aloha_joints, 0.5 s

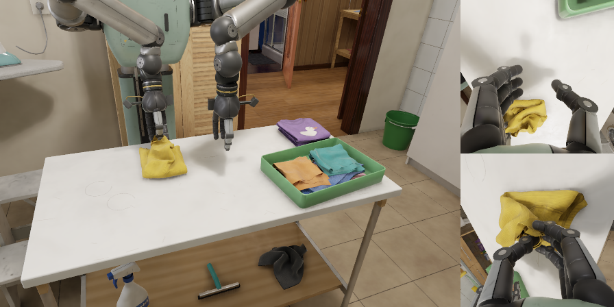R joints 112 4 -118 131 -71 -21 36, 420 -36 871, 43 -1 -90, -90 2 -43, 1, tips 0 -5 143, 23 2 144, 0 13 148, -23 1 144. L joints 109 28 -116 100 -70 14 -28, 533 145 896, 0 -1 -100, 99 -16 0, 48, tips 0 34 145, 23 -33 147, 0 -33 147, -23 -32 147. Torso joints 683. Base. Camera 1362 -164 1374, -80 32 -51, 35 94 3
[1.905, 0.488, -2.022, 1.753, -1.228, 0.238, -0.493, 0.38, 0.000, 0.034, 0.145, 0.023, -0.033, 0.147, 0.000, -0.033, 0.147, -0.023, -0.032, 0.147, 1.957, 0.068, -2.066, 2.287, -1.231, -0.362, 0.625, 0.01, 0.000, -0.005, 0.143, 0.023, 0.002, 0.144, 0.000, 0.013, 0.148, -0.023, 0.001, 0.144, 0.683, 0.000, 0.000, 0.000]

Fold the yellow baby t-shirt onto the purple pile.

[1.904, 0.488, -2.022, 1.753, -1.228, 0.238, -0.493, 0.39, 0.000, 0.034, 0.145, 0.023, -0.033, 0.147, 0.000, -0.033, 0.147, -0.023, -0.032, 0.147, 1.971, -0.042, -2.134, 2.322, -1.211, -0.428, 0.764, 0.00, 0.000, 0.002, 0.140, 0.023, 0.002, 0.144, 0.000, 0.002, 0.143, -0.023, 0.001, 0.144, 0.683, 0.000, 0.000, 0.000]
